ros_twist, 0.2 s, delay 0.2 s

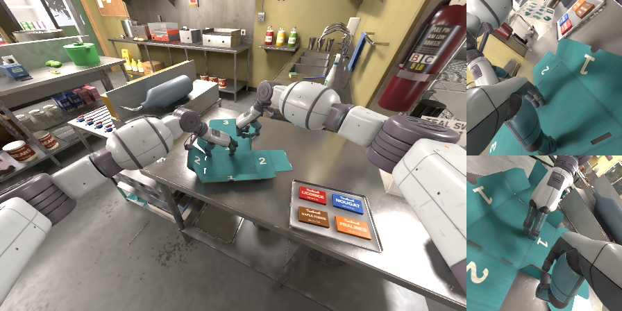R 895 -75 56, 20 -20 -96, 5 98 -19, 0, tips 25 38 131, 29 59 130, 9 54 89. L 803 59 24, 28 1 -96, -14 99 -3, 82, tips 19 -4 153, 28 -104 154, 6 -109 155. Base. Head 0 42. Camera 200 1 551, 75 0 -67, 0 -100 0

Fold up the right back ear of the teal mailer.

right_twist: {linear: {x: -0.004, y: -0.020, z: 0.006}, angular: {x: 0.05, y: -0.02, z: 0.01}}
right_gripper: {position: 0.000}
right_thumb: {thumb_x: 0.002, thumb_y: 0.018, thumb_z: -0.005}
right_index: {index_x: 0.003, index_y: -0.010, index_z: -0.006}
right_middle: {middle_x: 0.000, middle_y: 0.000, middle_z: -0.013}
left_twist: {linear: {x: 0.000, y: 0.000, z: 0.000}, angular: {x: 0.00, y: 0.00, z: 0.00}}
left_gripper: {position: 0.082}
left_thumb: {thumb_x: 0.000, thumb_y: 0.000, thumb_z: 0.000}
left_index: {index_x: 0.000, index_y: 0.000, index_z: 0.000}
left_middle: {middle_x: 0.000, middle_y: 0.000, middle_z: 0.000}
cmd_vel: {linear: {x: 0.000, y: 0.000}, angular: {z: 0.00}}
head: {pan: 0.00, tilt: 0.00}
